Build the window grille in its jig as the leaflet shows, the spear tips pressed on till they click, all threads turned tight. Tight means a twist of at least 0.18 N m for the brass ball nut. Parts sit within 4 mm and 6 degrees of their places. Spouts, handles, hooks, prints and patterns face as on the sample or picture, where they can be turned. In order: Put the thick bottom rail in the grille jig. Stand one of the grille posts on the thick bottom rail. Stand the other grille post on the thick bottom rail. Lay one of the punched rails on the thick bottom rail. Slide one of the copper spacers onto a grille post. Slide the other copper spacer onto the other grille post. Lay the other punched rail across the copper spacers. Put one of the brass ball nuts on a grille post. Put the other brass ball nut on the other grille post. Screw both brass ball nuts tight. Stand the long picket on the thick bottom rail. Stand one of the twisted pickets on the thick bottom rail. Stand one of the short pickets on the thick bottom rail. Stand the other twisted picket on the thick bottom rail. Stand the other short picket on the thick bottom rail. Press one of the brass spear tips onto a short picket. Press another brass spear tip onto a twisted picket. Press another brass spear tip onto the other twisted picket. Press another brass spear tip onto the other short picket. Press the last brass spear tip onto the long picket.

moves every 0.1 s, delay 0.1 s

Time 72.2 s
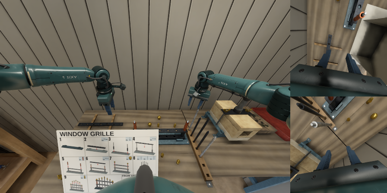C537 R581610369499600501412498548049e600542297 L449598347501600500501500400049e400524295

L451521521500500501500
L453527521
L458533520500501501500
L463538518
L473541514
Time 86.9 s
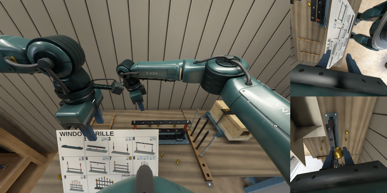C537 R494588339524597503486500599027e550526308 L463565293499600500501500400049e389507278

R479520485500508500500
R490517493501505500500
R497509498 L500500500
hold
R500500500
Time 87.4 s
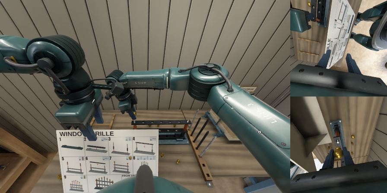C537 R486595334525597500497500600027e541531308 L463565293500600500501500400049e389507278

hold
hold
R501506501
R501513501
R501519500499501501500
R501520500
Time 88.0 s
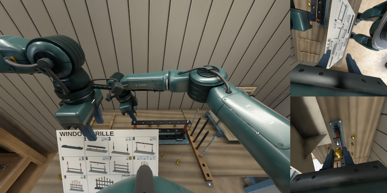C537 R486599334525597500497501600027e542532308 L463565293500600500501500400049e389508278

R501516501500500500500
R500511500
R499508500
R500509499
hold
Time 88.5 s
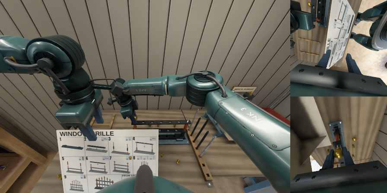C537 R486605334525597500497501600027e541536309 L463565293500600501501501400049e389508278

hold
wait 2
R500503500
R500497500
R500487500
R500478499
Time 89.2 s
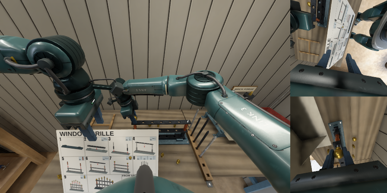C537 R486604334525597500497501600027e541536308 L463565293499600500501500400049e389508278

R499477499
R499483499
R499491500
hold
hold
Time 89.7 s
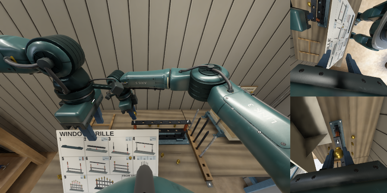C537 R486595334524597500497501600027e542531308 L463565293500600500501500400049e389508278

hold
hold
R500506500
R500513500
R500518500501500500500
R500520500
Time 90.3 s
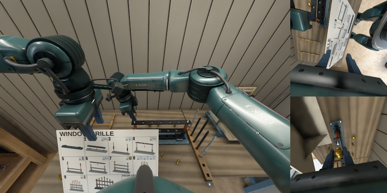C537 R486599334525597500497501600027e542533308 L463565293500600500501500400049e389508278

R500516500
R500511500
R500508500
R500507500
R500504500
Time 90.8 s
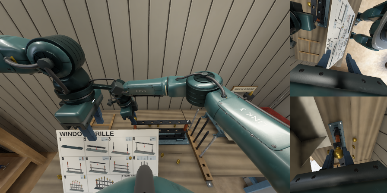C537 R486606334524597500497500600027e541537308 L463565293500600500501500400049e389508278

hold
hold
R501503500500500500514
hold
hold
hold
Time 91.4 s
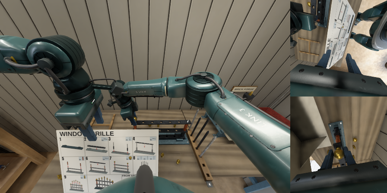C537 R486607334525597500497501600038e541537308 L463565293500600500501500400049e389508278

hold
hold
R500494501e500492499
R500486501e500489499 Le500497498
R499475500
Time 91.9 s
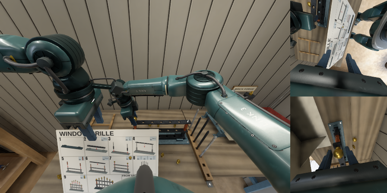C537 R486604334525597500497500600041e541535308 L463565293500600500501500400049e389507278

R501468502500500501508
R508469511500500502500
R516474522500500503500
R524485532500500505500
R529498537499500506500
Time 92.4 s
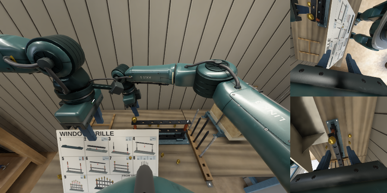C537 R490591340521598501497500600049e545529308 L463565293500600500501500400049e389507278

R530513537499500506500
R528526532500500506500
R523537526500500506500
R518544519500500506500
R513549513500500506500
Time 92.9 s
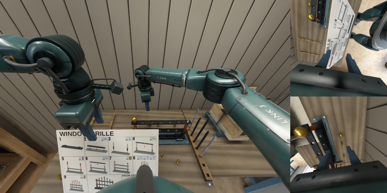C537 R504602357510599500497501600049e555535310 L463565293500600500501500400049e389507277

R509551509500500506500
R505552506501500506500
R503552504501500505500
R502548502500500504500
R501542501
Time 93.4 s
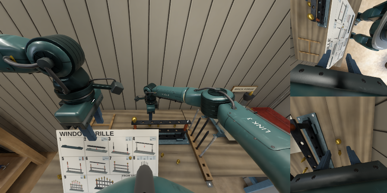C537 R508629361500600500497500600049e558551309 L463565293500600500501500400049e389507277

R500530501
R499520500
R500509500
hold
hold
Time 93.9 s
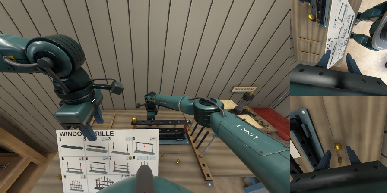C537 R508641361499600500497500600049e554560307 L463565293500600500501500400049e389507277

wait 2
R500506500500500501500
R499512499
R499519499
R499522499
R500520500
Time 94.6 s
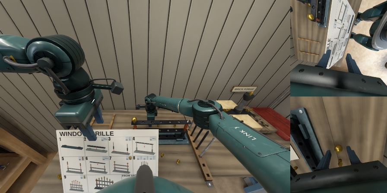C537 R508645361498600500498500600049e553562307 L463565293499600500501500400049e389507277

R499514500501500500500
R500507500
hold
hold
R500499500500500500469
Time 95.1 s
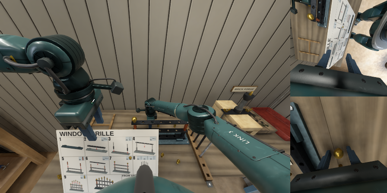C537 R508652360498600501498499600049e550566305 L463565293500600500501500400049e389507277

hold
hold
hold
hold
hold
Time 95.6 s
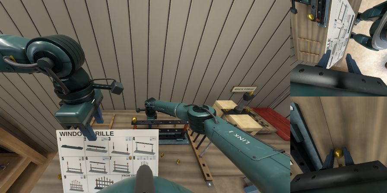C537 R508651360498600501498499600027e550566305 L463565293500600500501500400049e389507277

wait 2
R500494500
R500485501
R500472501
R499461500
R500451499
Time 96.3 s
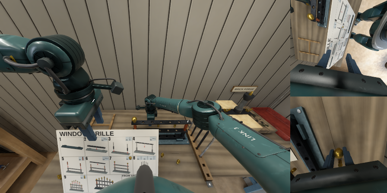C537 R508643361498600501498499600027e553562306 L463565293500600500501500400049e389507277

R502447498
R506446496
R509447494
R514448492499500500500
R519450490e528468497 Le499500500
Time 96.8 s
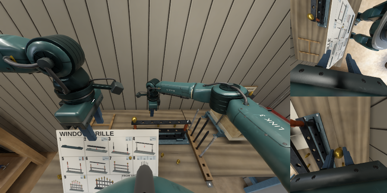C537 R511616359498600501497499600027e565546309 L463565293500600500501500400049e389507277

R524453487
R530458484
R535464482
R540469481
R544477479
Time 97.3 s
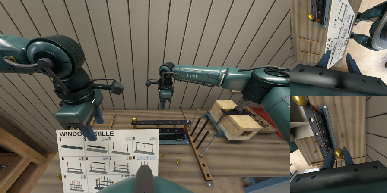C537 R526593351498600501497499600027e583532305 L463565293500600500501500400049e389507278

R547484477
R549493476
R548500477
R544510479
R537516482
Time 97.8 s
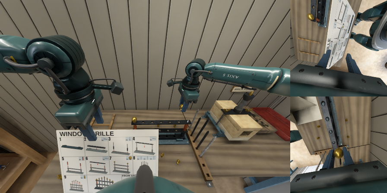C537 R550588339498600501497499600027e606530292 L463565293500600500501500400049e389507278

R524517488
R512514495
R504508498
R501503500
R500500500
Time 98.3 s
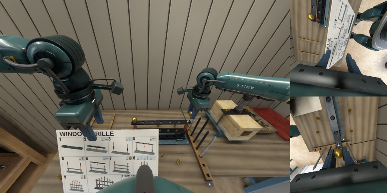C537 R559595335498600501497499600027e615533284 L463565293500600500501500400049e389507278

hold
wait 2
R500506500e499499501
R500514500e498500502
R500519501e499505502
R500521500
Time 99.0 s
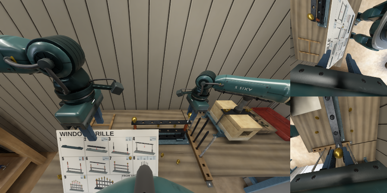C537 R559599335499600500497500600027e614533284 L463565293499600500501500400049e389507278

R500517500500500500500
R500511500
R500507500
R500508500
hold
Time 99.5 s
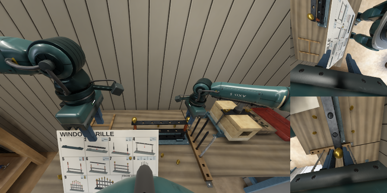C537 R559606335499600501497499600027e614537285 L463566293499600500501500400049e389507278

R501505500
hold
hold
L504501507500499500500
L508501515500497500500
L515503527500493500500
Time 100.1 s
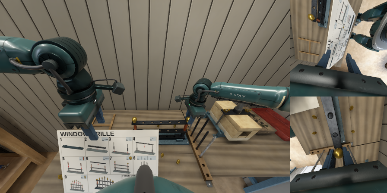C537 R559606335499600501497499600027e614537285 L464566295500600501502501400049e390507279

L521505537500490500500
L525508544500488500500
L526511548500486500500
L527516548500485500500e535504524
L526522547501485500500e535507523
